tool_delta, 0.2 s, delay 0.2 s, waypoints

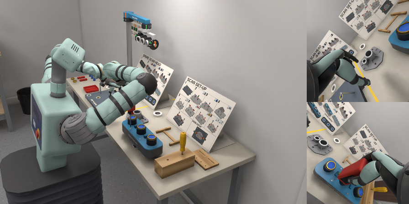R -112 675 1359, 0 100 -2, 87 2 50, 36, tips 12 14 105, 16 62 105, 3 63 106. L -215 776 1580, -1 100 0, -91 -1 -42, 40, tips 13 -3 105, 13 -75 105, 6 -37 62. Base. Camera 1746, 1 46 89, 100 -1 0

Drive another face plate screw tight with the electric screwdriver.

R500500504499501500485t502525494i501485496m500492497 L499500500500500500499t500499500i500500500m500500500 B500500500
